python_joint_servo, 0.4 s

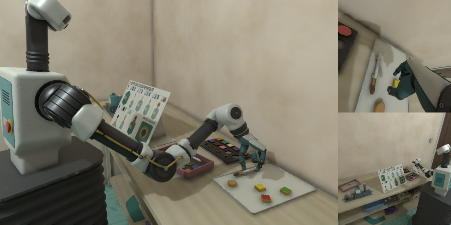R joints 46 23 77 -7 -95 25, 571 -481 62, -19 -10 -98, 74 -67 -8, 21, tips 15 22 124, 15 72 125, 6 43 74, -10 40 66, -22 39 59. Torso joints 256. Base. Camera -221 -853 534, 67 68 -30, 72 -70 1
arm.servo_j([0.803, 0.397, 1.347, -0.128, -1.650, 0.434])
arm.gripper.move(0.021)
arm.move_thumb(0.015, 0.022, 0.124)
arm.move_index(0.015, 0.072, 0.125)
arm.move_middle(0.006, 0.043, 0.074)
arm.move_ring(-0.010, 0.040, 0.066)
arm.move_little(-0.022, 0.039, 0.059)
torso.move(0.256)
base.move(0.000, 0.000, 0.000)

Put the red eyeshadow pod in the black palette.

arm.servo_j([0.765, 0.467, 1.261, -0.307, -1.645, 0.424])
arm.move_index(0.015, 0.071, 0.125)
arm.move_middle(0.006, 0.043, 0.073)
arm.move_little(-0.021, 0.039, 0.060)
